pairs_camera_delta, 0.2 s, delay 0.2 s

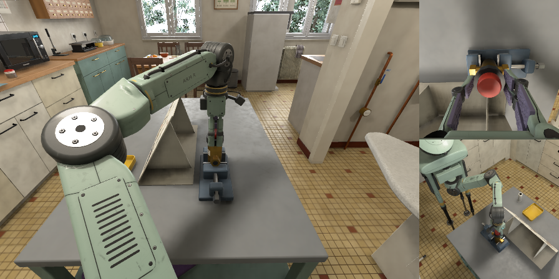R 19 -12 622, 0 83 55, -1 55 -83, 57. Base. Camera 487, 0 -83 -55

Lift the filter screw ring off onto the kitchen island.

position x=+0 y=-2 z=-1 rotation rx=+0.5 ry=-27.9 rz=-18.5 grip=-11 | base forward=+0 left=+0 turn_left=+0.0
